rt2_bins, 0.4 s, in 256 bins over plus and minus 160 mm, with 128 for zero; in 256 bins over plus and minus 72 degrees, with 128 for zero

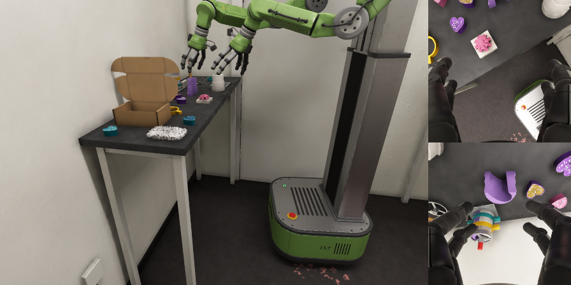R 640 -86 935, 35 -12 -93, 33 94 0, 72, tips 18 -44 147, 18 44 147, -18 44 147, -18 -44 147. L 459 34 939, 45 -20 -87, -62 -77 -15, 126, tips 18 74 147, 18 -74 147, -18 -74 147, -18 74 147. Base. Camera 403 1109 1115, 11 -90 -43, -99 -10 -3

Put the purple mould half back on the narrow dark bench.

0 138 126 94 128 128 127 109 128 128 128 128 128 128 128 128 128 128 128 128 128 128 128 128 128 128 0 128 128 128 128 128 128 128 128 128 128 128 128 128 128 128
